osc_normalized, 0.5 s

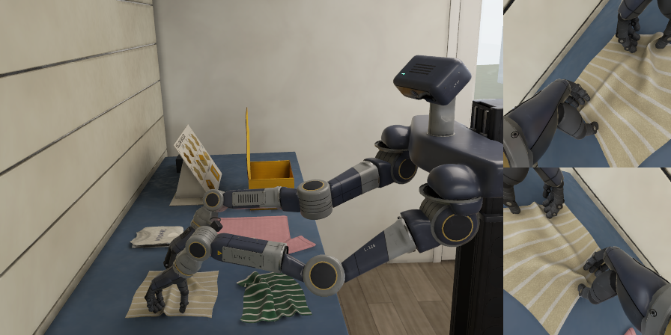R 733 -108 14, 1 1 -100, 94 33 1, 33, tips 16 27 123, 21 74 125, 4 77 125, -12 75 122, -28 77 109. L 743 78 15, 1 -1 -100, -94 35 -1, 47, tips 15 -17 124, 21 -79 125, 4 -79 125, -13 -80 121, -28 -82 109. Base. Camera 487 1208 728, 2 -96 -29, -100 -1 -4

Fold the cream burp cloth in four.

[0.000, 0.000, 0.000, 0.000, 0.000, 0.000, 0.20, -0.001, -0.049, 0.004, 0.000, 0.010, -0.003, 0.000, 0.000, 0.000, 0.000, 0.011, 0.000, -0.001, 0.011, 0.000, -0.001, -0.001, 0.002, 0.000, 0.000, 0.000, 0.32, 0.004, -0.108, -0.009, 0.000, 0.043, 0.000, 0.000, 0.020, 0.000, 0.000, 0.039, 0.000, -0.001, 0.033, 0.000, 0.000, 0.000, 0.000]
